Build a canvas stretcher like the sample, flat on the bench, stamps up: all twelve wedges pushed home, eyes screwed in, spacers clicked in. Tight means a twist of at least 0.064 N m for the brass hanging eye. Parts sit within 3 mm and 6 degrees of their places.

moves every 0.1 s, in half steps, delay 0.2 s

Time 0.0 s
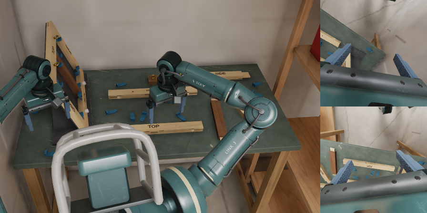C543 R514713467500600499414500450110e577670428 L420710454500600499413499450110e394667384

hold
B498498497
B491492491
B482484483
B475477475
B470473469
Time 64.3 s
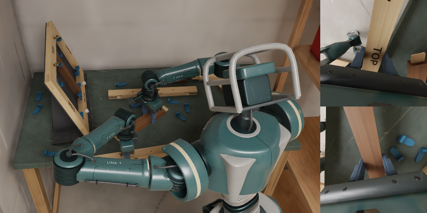C543 R499774523501600501431500572041e573707538 L478775471500600499477501597042e444705407

hold
hold
hold
hold
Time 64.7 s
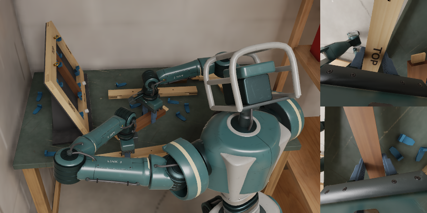C543 R500775525501600501431500572041e573707539 L479775472500600498478502597042e444705407

B501499499
B506494493
B515486483
B523478474
B526474470
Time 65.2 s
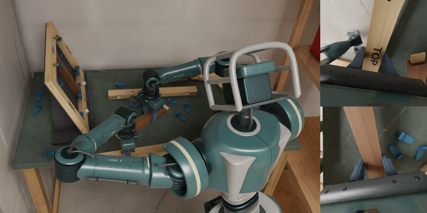C543 R502774528501600501432500573041e574707540 L480775475500600499479501598042e444705409

B525475472
B519481479
B510490488
hold
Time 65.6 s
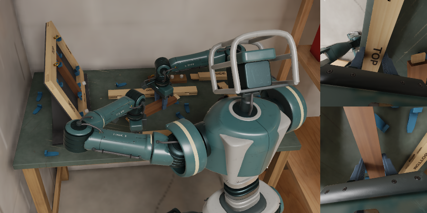C543 R514775550501600501438500579041e587707554 L487775499500600498487502599042e445705435

hold
hold
hold
hold
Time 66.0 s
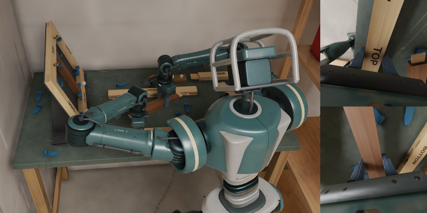C543 R515775552501600501439500579041e590707558 L488775502500600498489502599042e446705441

hold
hold
B499502500
B496507498
B492514497
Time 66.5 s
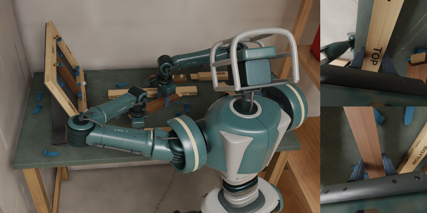C543 R515775552501600501439500579041e590707557 L488775502500600498489502599042e446705441

B489521496
B487527495
B485530493
B483532493
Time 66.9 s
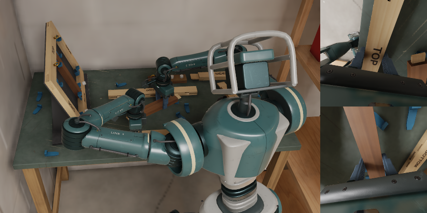C543 R513775547501600501440500580041e587707552 L485775497500600498489502599042e443705437

B483533493
B483533493
B485529494
B487525495
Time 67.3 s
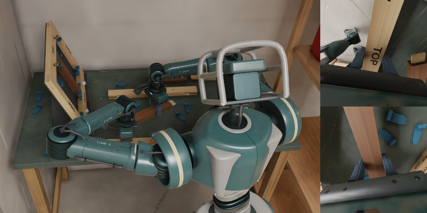C543 R505775536501600501442500581041e580707539 L477775486500600498492502600042e433705427

B490519495
B493513497
B497506499
hold
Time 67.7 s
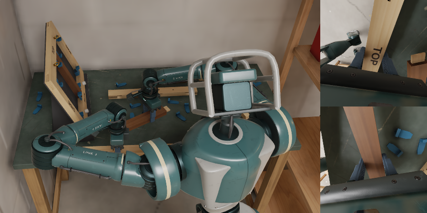C543 R499775526501600501443500582041e574707529 L470775477500600498493502600042e425705419

hold
hold
B502496501
B505490502
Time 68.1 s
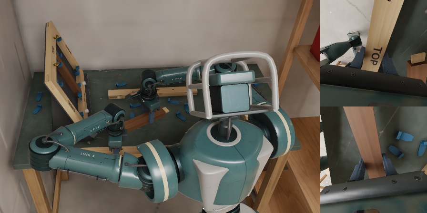C543 R499775525501600501443500582041e573707527 L469775477500600498494502600042e424705418

B509482504
B512476505
B515472506
B517469507
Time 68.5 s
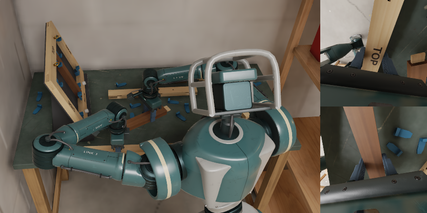C543 R501775528501600501443500582041e575707531 L472775480500600498493502600042e427705421

B517468507
B517468507
B516470506
B514473506
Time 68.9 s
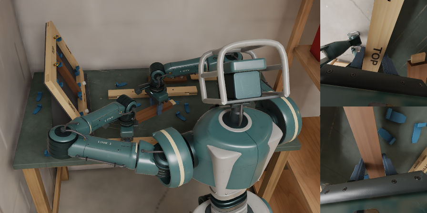C543 R507775538501600501441500581041e582707544 L479775489500600498491502600042e436705430

B512477505
B509482504
B505489502
hold
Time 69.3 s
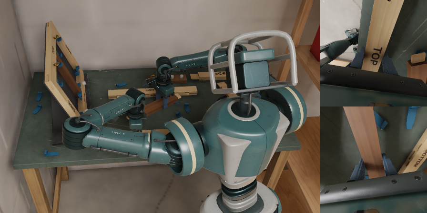C543 R514775550501600501440500580041e589707555 L487775500500600498489502599042e445705439

hold
hold
hold
hold
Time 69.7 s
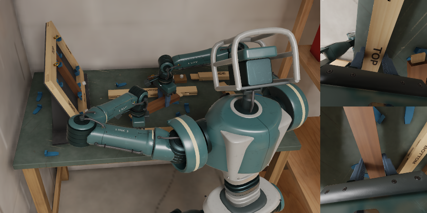C543 R516775552501600501439500579041e590707558 L489775502500600498489502599042e447705441

hold
hold
B498502503
B491509510
B482517520
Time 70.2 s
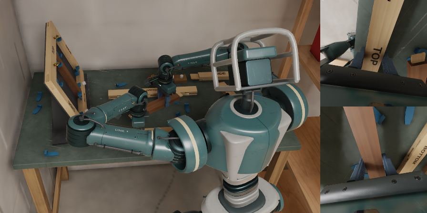C543 R516775552501600501439500579041e590707557 L489775502500600498489502599042e447705441

B475523527
B473525529
B475523527
B482517520
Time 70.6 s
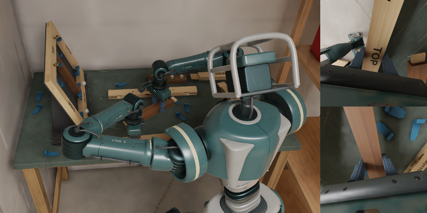C543 R510775542501600501436500577041e582708549 L485775491500600498484502599042e445705425

B492508509
hold
hold
hold
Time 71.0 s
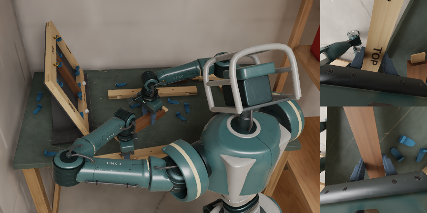C543 R500774523501600502431500572041e573707538 L478775470500600499477501597042e444705406

hold
hold
hold
hold
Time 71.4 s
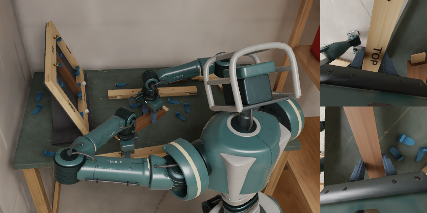C543 R500775525501600501431500572041e573707539 L479775472500600498478502597042e444705407

B504496496
B512488487
B520480477
B524475472
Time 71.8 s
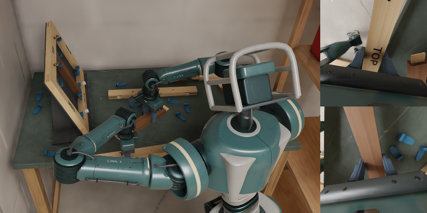C543 R500774525501600501431500572041e574707539 L479775472500600499478502598042e444705408

B525474471
B521478476
B514485484
B505494494
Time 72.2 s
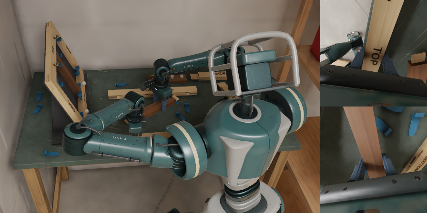C543 R513775547501600501438500578041e585707553 L487775497500600498487502599042e446705432

hold
hold
hold
hold
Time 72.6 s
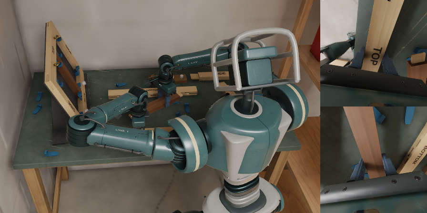C543 R516775552501600501439500579041e590708558 L489775502500600498489502599042e447705441

hold
hold
B499501501
B494506507
B486514516
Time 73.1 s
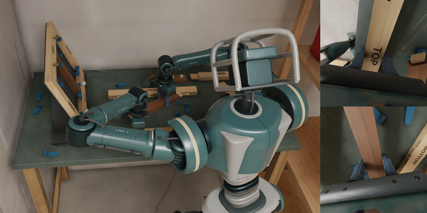C543 R516775551501600501439500579041e590707557 L489775501500600498488502599042e447705441

B478521524
B474525529
B475524528
B480519522
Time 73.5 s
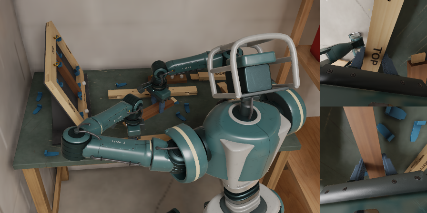C543 R507775538501600501435500576041e583708550 L483775487500600498483502599042e445705428

B490510512
hold
hold
hold
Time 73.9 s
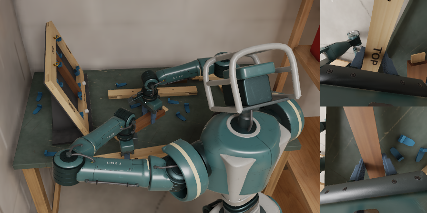C543 R500774524501600501431500572041e573707538 L479775471500600499477501597042e444705407

hold
hold
hold
hold
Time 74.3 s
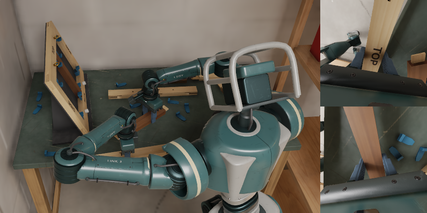C543 R500775525501600501431500572041e573707539 L479775472500600498478502597042e444705408

B502498497
B509491490
B517482481
B523476474
B524474471
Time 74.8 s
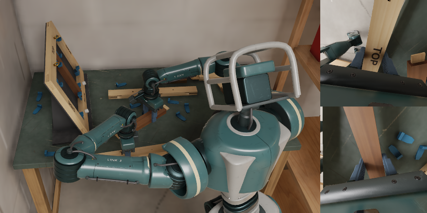C543 R501774527501600501432500573041e575707541 L480775475500600499479501598042e444705411

B522477474
B516483482
B507492492
hold
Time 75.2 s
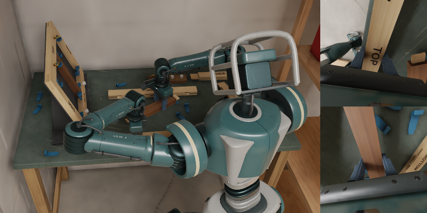C543 R512775546501600501437500578041e588707555 L486775495500600498486502599042e446705436

hold
hold
hold
hold
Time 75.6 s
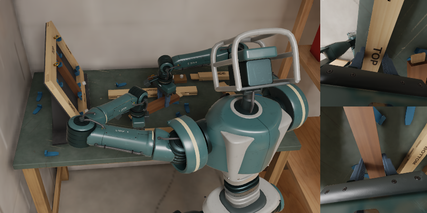C543 R515774551501600501439500579041e590707557 L489775501500600498488502599042e447705440

hold
B500500500
B495504505
B488512514
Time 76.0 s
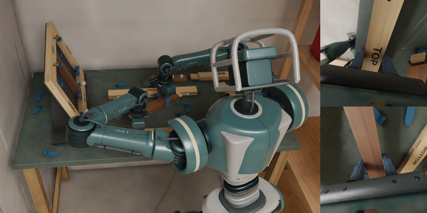C543 R516775551501600501439500579041e590707557 L489775501500600498488502599042e447705440

B480520522
B475525527
B474525527
B478521523
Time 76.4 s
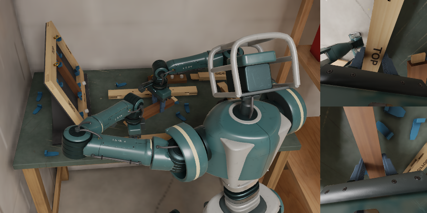C543 R508775540501600501435500576041e584708551 L484775488500600498483502599042e445705429

B486513515
hold
hold
B500500500
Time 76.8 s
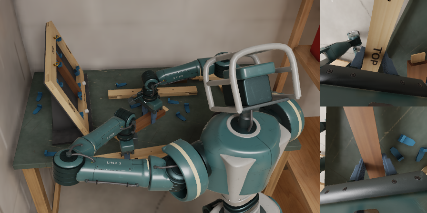C543 R500774524501600501431500572041e573707538 L479775471500600499478501597042e444705407

B502498497
B510490489
B519481480
B524475474
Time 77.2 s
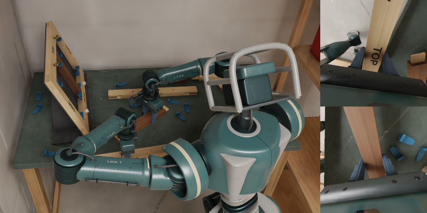C543 R501774525501600501431500573041e574707539 L479775473500600499478501598042e444705408

B525473472
B523476475
B517483482
B508492491
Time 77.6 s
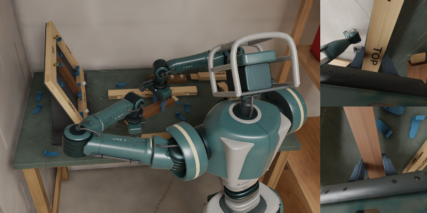C543 R512775546501600501437500578041e585707552 L486775495500600498486502599042e446705431

hold
hold
hold
hold
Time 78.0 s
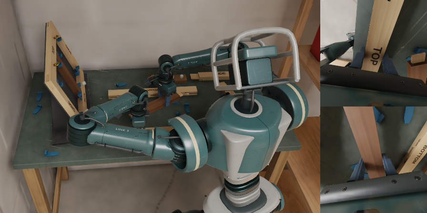C543 R516775552501600501439500579041e590708558 L489775502500600498488502599042e447705442

hold
hold
hold
B496504504
B489511512
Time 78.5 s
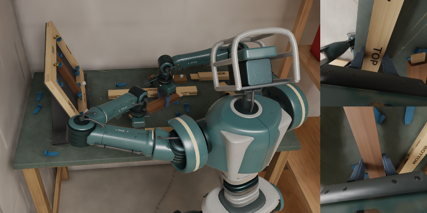C543 R516775552501600501439500579041e590707558 L489775502500600498488502599042e447705441

B480519521
B475524526
B474525527
B477522524
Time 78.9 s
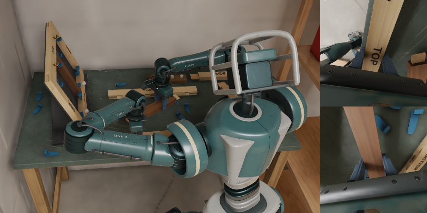C543 R512775547501600501437500578041e585708552 L486775496500600498486502599042e446705431

B484516517
B494507508
hold
hold
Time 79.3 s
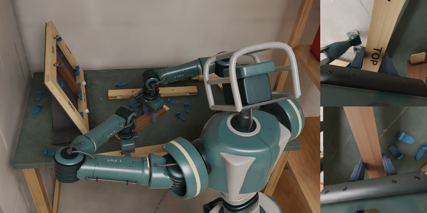C543 R500774524501600501431500572041e573707539 L479775472500600499478501598042e444705407

hold
hold
hold
hold
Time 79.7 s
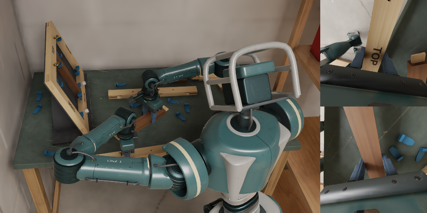C543 R500775525501600501431500572041e573707539 L479775472500600498478502597042e444705407

B500500500
B504496495
B512488487
B520479479
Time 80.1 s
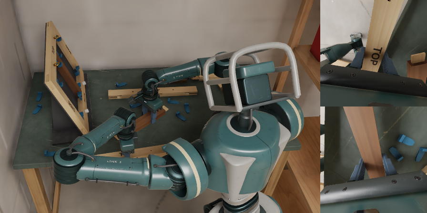C543 R500775525501600501431500572041e573707539 L479775472500600498478502597042e444705407

B524474474
B524473473
B520477477
B514485484
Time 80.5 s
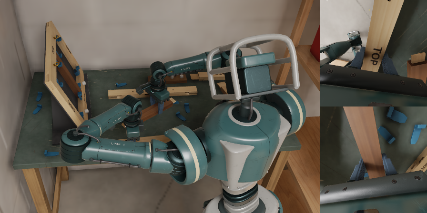C543 R510775543501600501436500577041e582707549 L485775491500600498485502599042e445705425

hold
hold
hold
hold
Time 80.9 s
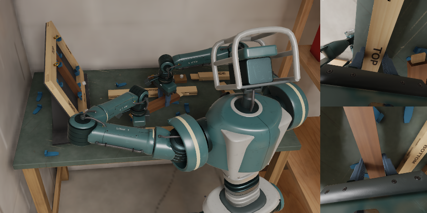C543 R516775553501600500439500579041e590707558 L489775502500600498488502599042e447705442

hold
hold
hold
B499501501
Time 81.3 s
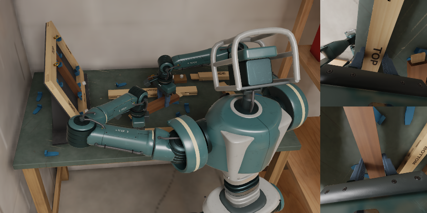C543 R516775552501600501439500579041e590707558 L489775501500600498488502599042e447705441

B495505506
B487513514
B478520523
B474524528
B474525528
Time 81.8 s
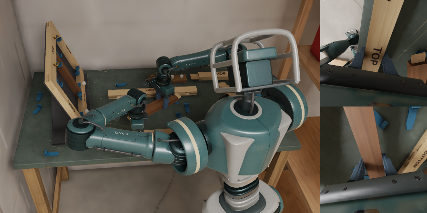C543 R513775547501600500437500578041e587707554 L487775497500600498486502599042e446705435

B479520522
B487512514
hold
hold
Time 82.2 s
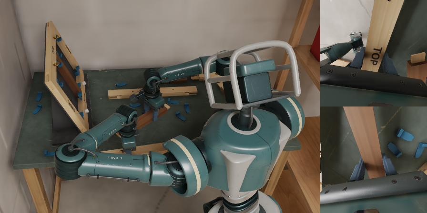C543 R501775526501600501431500573041e574707540 L479775473500600499478501598042e444705409

hold
hold
hold
hold
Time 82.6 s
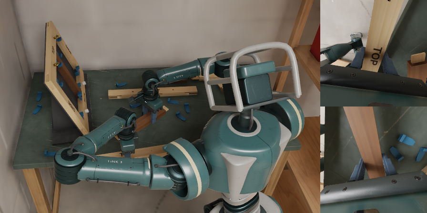C543 R500775525501600501431500572041e573707539 L479775472500600498477502597042e444705407

hold
B502498498
B507493492
B515484483
B522477475
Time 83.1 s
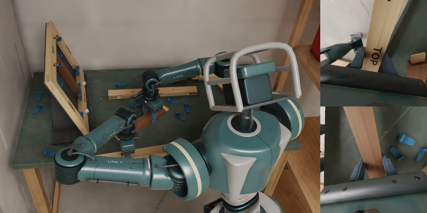C543 R500775525501600501431500572041e574707539 L479775472500600498478502597042e444705407

B526474471
B525476473
B519481479
B510490489
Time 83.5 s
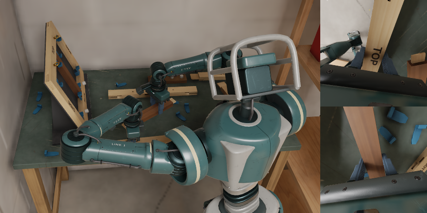C543 R510775542501600501436500577041e584707551 L485775491500600498484502599042e446705429

hold
hold
hold
hold
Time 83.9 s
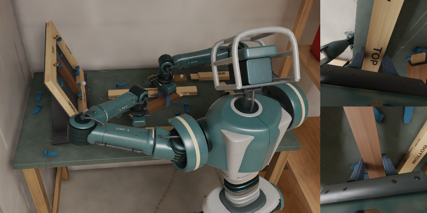C543 R516775553501600500439500579041e590708558 L489775503500600498488502599042e447705442

hold
hold
hold
B497503503
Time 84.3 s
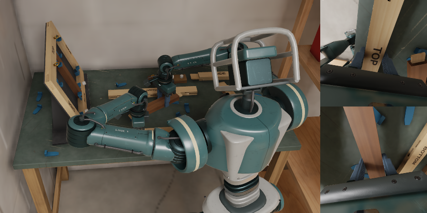C543 R515775552501600501439500579041e590707558 L489775501500600498488502599042e447705441

B490509510
B482517519
B477523525
B474526527
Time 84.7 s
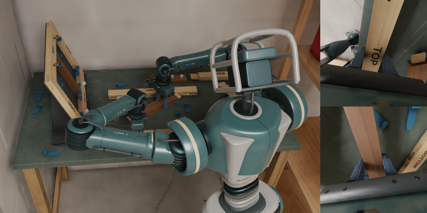C543 R514775549501600500438500578041e588707556 L487775498500600498487502599042e446705437

B476523524
B483517518
B492508509
hold
